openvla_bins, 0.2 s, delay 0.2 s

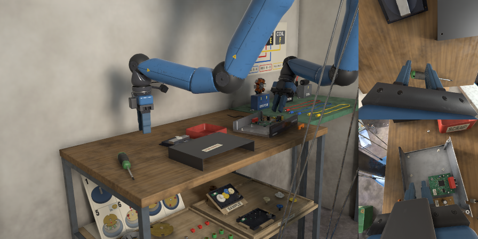R 432 -47 1528, -35 91 -22, -74 -13 66, 19. L -122 31 1227, 5 97 24, 38 21 -90, 37. Base. Camera 427, -4 -97 -24

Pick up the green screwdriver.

128 128 128 128 128 128 51 115 130 113 124 53 109 101 128 128 128
